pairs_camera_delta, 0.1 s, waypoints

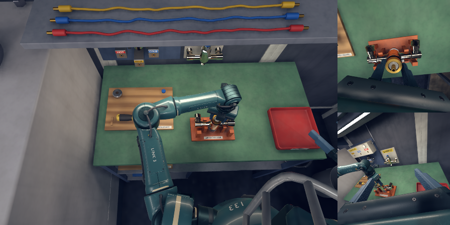R 488 49 646, -39 -68 62, 92 -29 26, 110. L 213 26 924, -1 41 91, 95 29 -12, 42. Base. Camera 994, 1 -40 -91

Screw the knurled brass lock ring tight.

R: position x=+0 y=+0 z=+0 | L: position x=-1 y=-1 z=+0 rotation rx=+0.2 ry=+11.6 rz=+25.5 grip=-10 | base forward=+0 left=+0 turn_left=+0.0
